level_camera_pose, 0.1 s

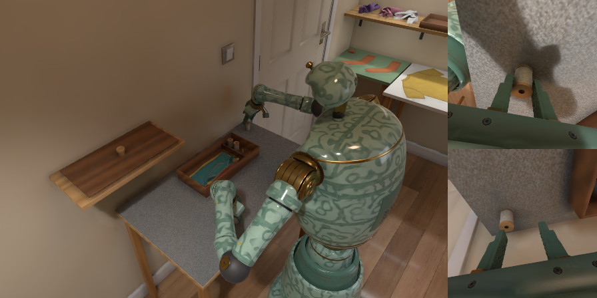R 101 1013 1483, -28 93 25, -67 0 -75, 50. L 20 1072 883, 22 95 22, -74 2 67, 29. Base. Camera 1106, -2 63 78, 100 3 0
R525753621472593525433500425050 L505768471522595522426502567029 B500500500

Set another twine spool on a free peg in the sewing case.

R527754625472593525433500426050 L505768471522595522426502567024
